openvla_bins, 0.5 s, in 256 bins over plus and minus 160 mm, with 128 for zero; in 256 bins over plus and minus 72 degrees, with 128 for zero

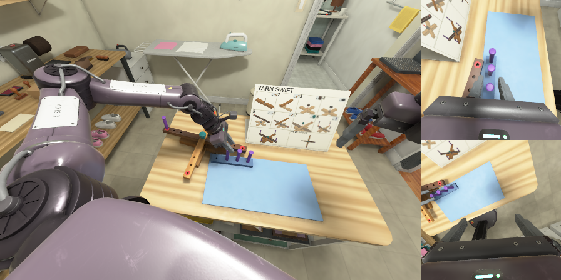R 355 25 323, 0 63 77, 88 37 -30, 110. L 89 27 636, 57 58 58, -15 77 -62, 33. Base. Head 28 51. Camera 642, 0 -63 -78

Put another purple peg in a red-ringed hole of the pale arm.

128 128 128 128 128 128 255 128 142 145 128 128 128 77 128 128 128 128 128
